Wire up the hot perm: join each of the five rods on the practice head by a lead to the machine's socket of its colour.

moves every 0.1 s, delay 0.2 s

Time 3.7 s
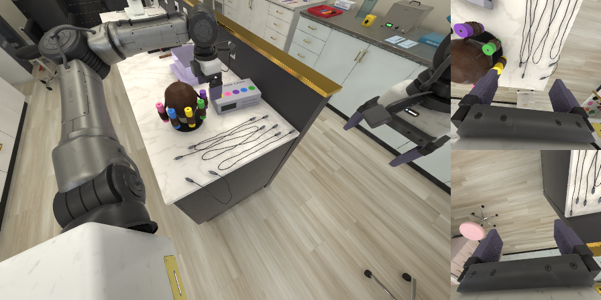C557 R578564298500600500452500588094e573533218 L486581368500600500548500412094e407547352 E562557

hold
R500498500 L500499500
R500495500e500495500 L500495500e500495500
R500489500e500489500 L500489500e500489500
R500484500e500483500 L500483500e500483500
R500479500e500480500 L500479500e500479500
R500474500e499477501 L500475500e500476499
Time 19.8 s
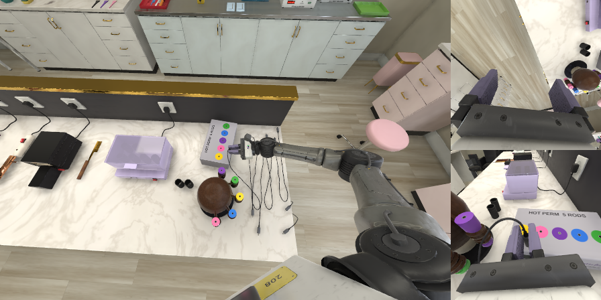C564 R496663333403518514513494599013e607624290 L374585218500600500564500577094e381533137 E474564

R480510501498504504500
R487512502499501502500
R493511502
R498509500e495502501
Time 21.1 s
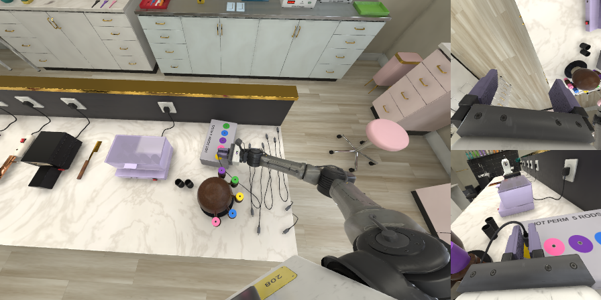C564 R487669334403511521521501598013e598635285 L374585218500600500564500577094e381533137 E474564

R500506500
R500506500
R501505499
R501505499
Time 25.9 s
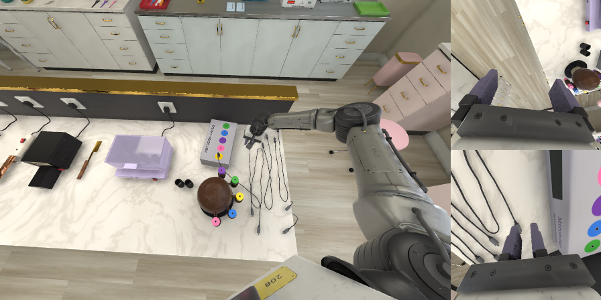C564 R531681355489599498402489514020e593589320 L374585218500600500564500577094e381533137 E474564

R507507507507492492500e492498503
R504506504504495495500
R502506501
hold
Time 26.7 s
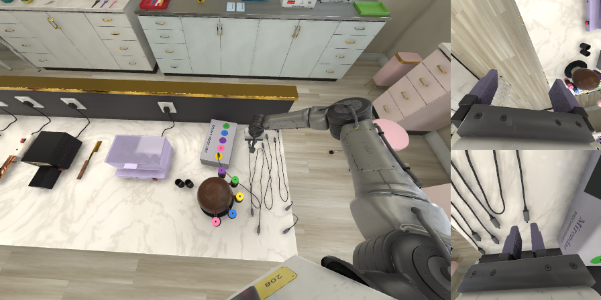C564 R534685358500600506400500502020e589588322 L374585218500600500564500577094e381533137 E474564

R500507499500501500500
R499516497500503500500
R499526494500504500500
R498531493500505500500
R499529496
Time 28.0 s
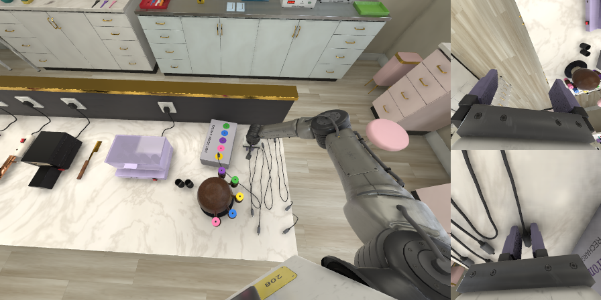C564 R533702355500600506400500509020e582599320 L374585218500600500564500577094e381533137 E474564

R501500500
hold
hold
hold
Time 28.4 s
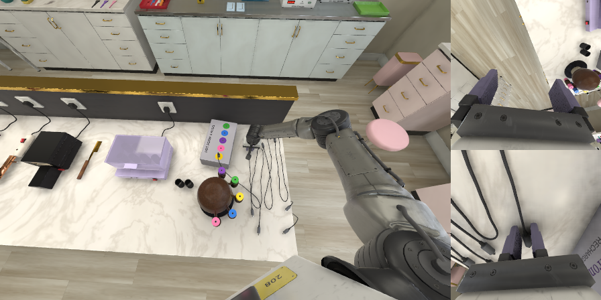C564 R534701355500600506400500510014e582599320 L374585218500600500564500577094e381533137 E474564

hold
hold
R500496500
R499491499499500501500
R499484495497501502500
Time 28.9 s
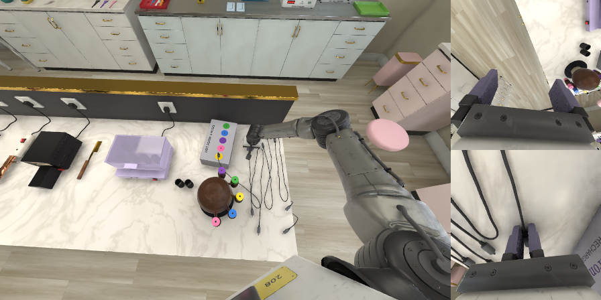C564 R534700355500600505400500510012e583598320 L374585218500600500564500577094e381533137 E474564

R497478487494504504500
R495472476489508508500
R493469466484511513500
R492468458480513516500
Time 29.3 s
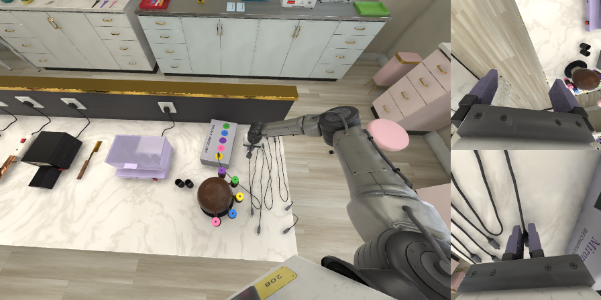C564 R532691348491599495402493518012e589594320 L374585218500600500564500577094e381533137 E474564

R490469452477515518500e534492488
R489469450476516519500
R489467450476517519500
R490467451475517519500
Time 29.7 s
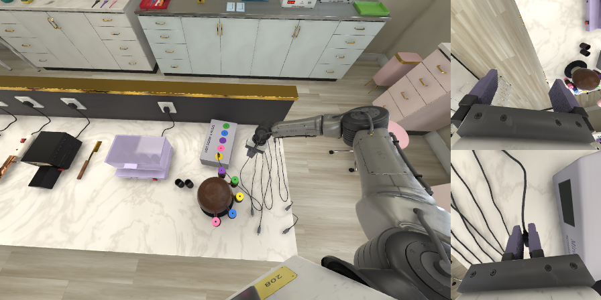C564 R528679331467590472411479540012e604590315 L374585218500600500564500577094e381533137 E474564

R489466451475517519500
R489466452476516519500
R489466452476516519500
R490466453476516519500
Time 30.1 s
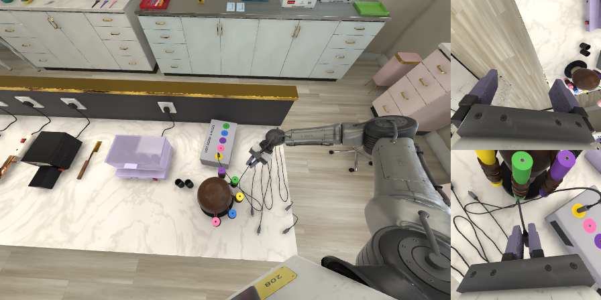C564 R524665311437565457430476567012e617591306 L374585218500600500564500577094e381533137 E474564

R490466454476517519500
R490466455476517519500
R490469458478515518500
R487478465482513514500
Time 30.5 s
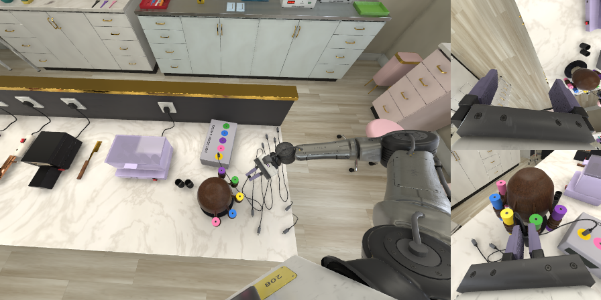C564 R519650292414530459454487588012e627594295 L374585218500600500564500577094e381533137 E474564

R484488472486510511500e501521486
R483499480491506507500
R485507487496503504500
R490511494
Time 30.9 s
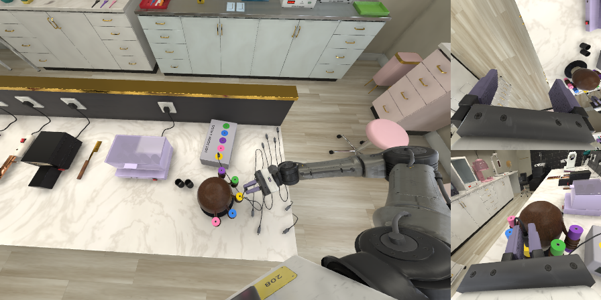C564 R513645280405507469468499595012e628602289 L374585218500600500564500577094e381533137 E474564

R494510497
R498508500
R499506500
R500503500
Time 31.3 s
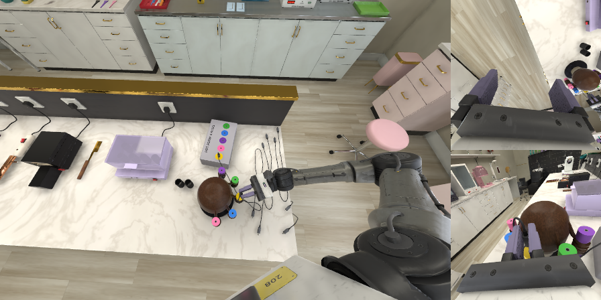C564 R510649278405505469469500595012e626608288 L374585218500600500564500577094e381533137 E474564

hold
hold
R500505499
R500509499
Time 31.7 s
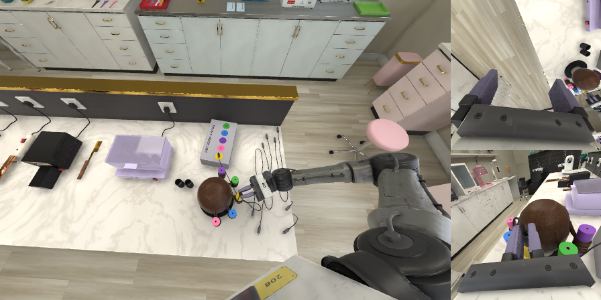C564 R510649278405506469469500595012e626608288 L374585218500600500564500577094e381533137 E474564

R500509499
R500507500
R500505500
R501505500
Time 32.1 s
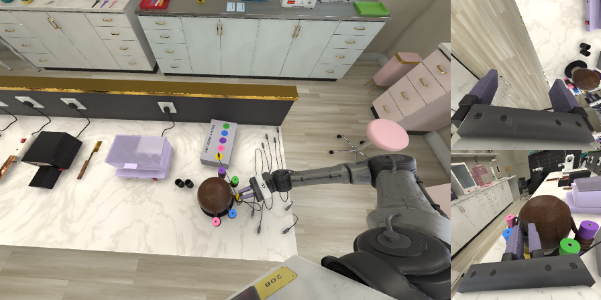C564 R510653278405505469469500595012e625610287 L374585218500600500564500577094e381533137 E474564

R501504500500500499500
hold
hold
R501505500
R501508500
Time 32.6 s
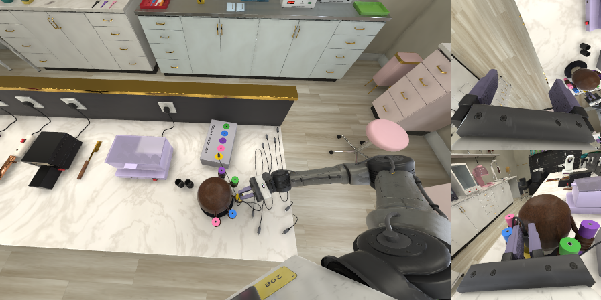C564 R510653278405505469469500595012e625610287 L374585218500600500564500577094e381533137 E474564

R501510500
R501511500
hold
hold
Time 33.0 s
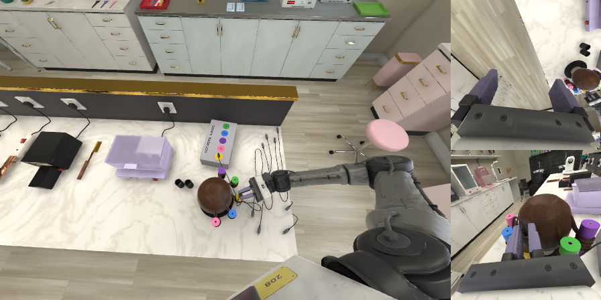C564 R510655278405504469469500595012e624611286 L374585218500600500564500577094e381533137 E474564

hold
R502507499
R502508499
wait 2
R501504499
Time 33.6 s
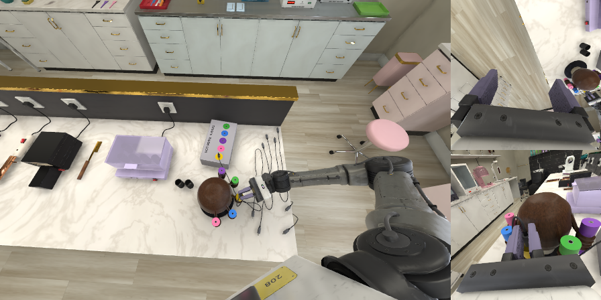C564 R510655278405504469469500595012e624611286 L374585218500600500564500577094e381533137 E474564

R500501499500500498510
R500500499500500498507
hold
R500500500
hold
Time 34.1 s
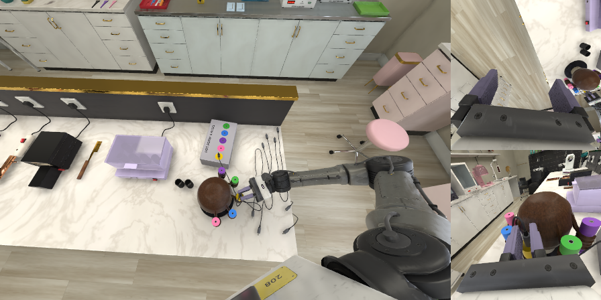C564 R510654277405505469469500595022e624611287 L374585218500600500564500577094e381533137 E474564

hold
hold
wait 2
R503500501
R508499503
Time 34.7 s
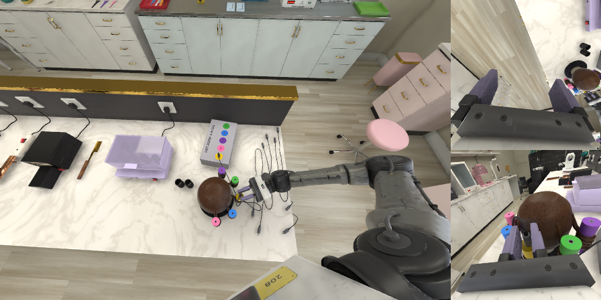C564 R510655278405506469469500595019e624611287 L374585218500600500564500577094e381533137 E474564

R516497505499501499500
R521494506498502498500
R522495505494505495500
R520498504489508490500
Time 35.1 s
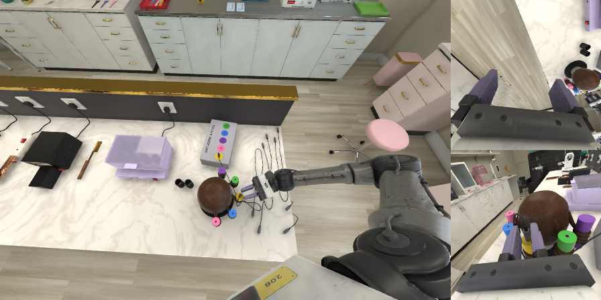C564 R516653279405507470470502595019e628606285 L374585218500600500564500577094e381533137 E474564

R514505500483513485500
R508511497480516482500
R504515494478518480500
R504516493477519479500
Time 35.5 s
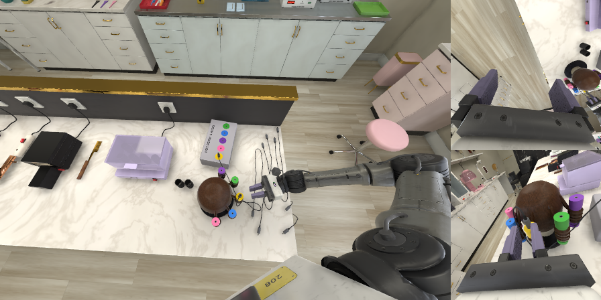C564 R522656279404523486494531595019e634600282 L374585218500600500564500577094e381533137 E474564

R504517493477519479500
R504517492477519479500
R504517492478520479500e505519473
R505517492479520479500e502523472
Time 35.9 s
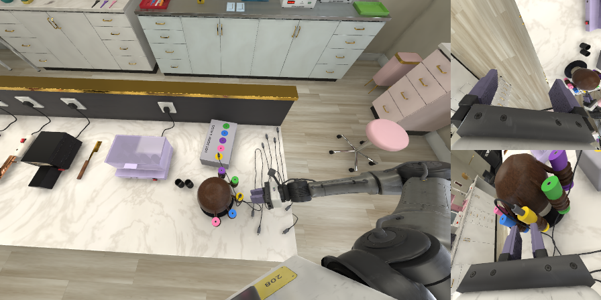C564 R524662277411546498527555579019e637602276 L374585218500600500564500577094e381533137 E474564

R506517491479520479500
R506516493480520479500
R506516492481520478500
R506517491482519477500
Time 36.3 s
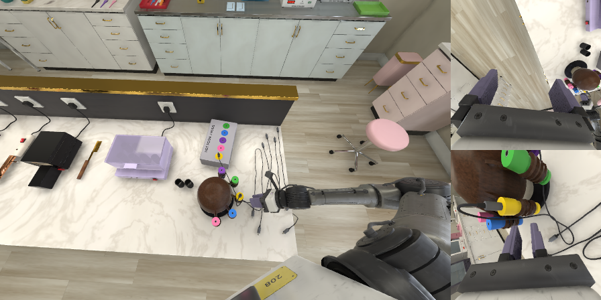C564 R526669273432574504568560542019e636611266 L374585218500600500564500577094e381533137 E474564

R506516491484519477500
R507516491486518477500 L500500500
R507516490487518476500
R507515490488517476500
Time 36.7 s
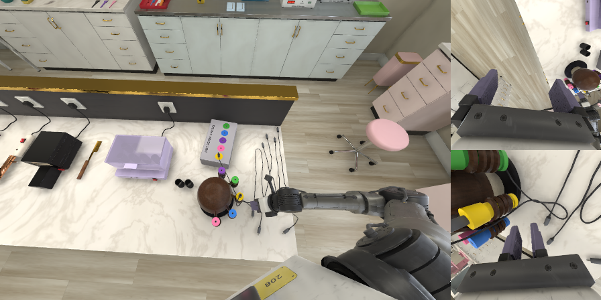C564 R529676268460592499591540508019e629623262 L374585218500600500564500577094e381533137 E474564

R506514492490515479500e475527492
R506513493493512482500
R505512495495508487500
R502510497497504493500
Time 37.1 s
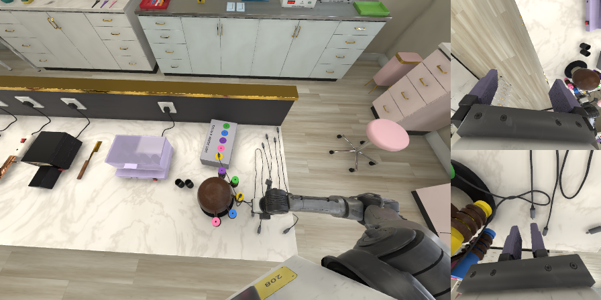C564 R531681265484598492598514486019e619634259 L374585218500600500564500577094e381533137 E474564

R501507499499501497500
R501504500
R500502500
R500501500
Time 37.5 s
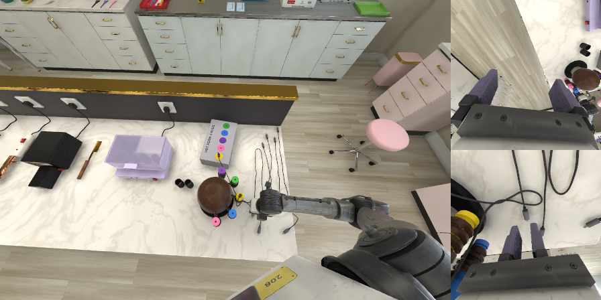C564 R532684265491599490598507482019e617636259 L374585218500600500564500577094e381533137 E474564

hold
hold
R499507499
R499514498500501500500
R497522496
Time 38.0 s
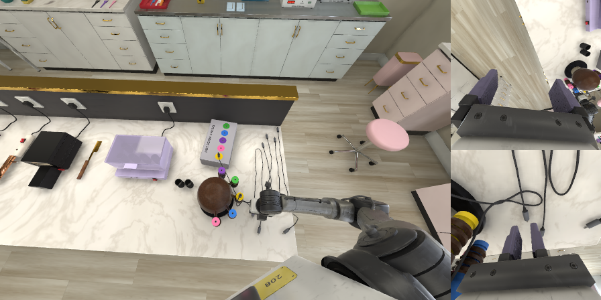C564 R532684265491599490598508483019e617636258 L374585218500600500564500577094e381533137 E474564

R497528495
R497528496500500499500
R498523498
R499516502
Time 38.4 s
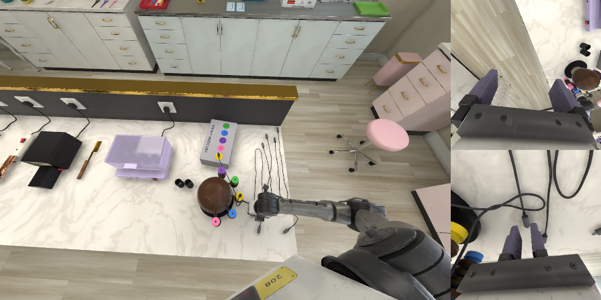C564 R531694263491599490598507482019e615639256 L374585218500600500564500577094e381533137 E474564

R500511504
R501506508
R502502510e500499501
R502503510
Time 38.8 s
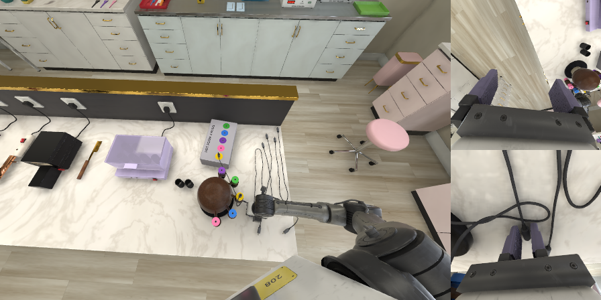C564 R530700264492599490598506482019e613639256 L374585218500600500564500577094e381532137 E474564

R501503506500500500481
hold
hold
hold
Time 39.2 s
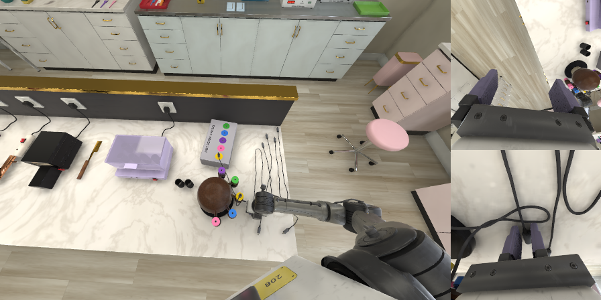C564 R530701266492599489598506481020e613640256 L374585218500600500564500577094e381533137 E474564

hold
hold
hold
hold
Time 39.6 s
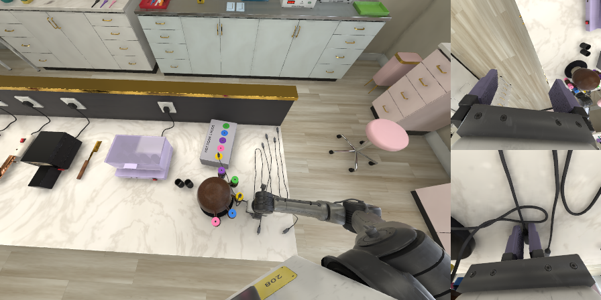C564 R531701266492599490598506481013e613640256 L374585218500600500564500577094e381533137 E474564

R499499502
R500494503501499502500
R503487508503498503500
R508481513506496503500
R515477525510492506500
R521476536515488509500
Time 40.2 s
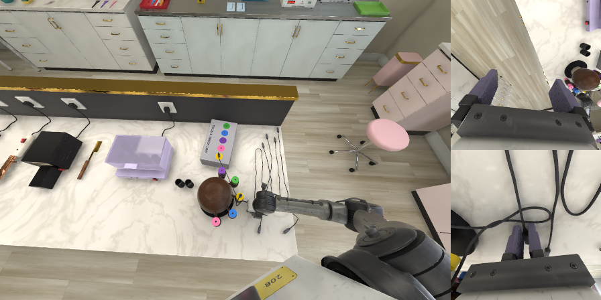C564 R532697268490599492598509483013e617636258 L374585218500600500564500577094e381533137 E474564

R528477545519485512500
R530478549522482514500
R526477553523481515500
R518476554523481515500
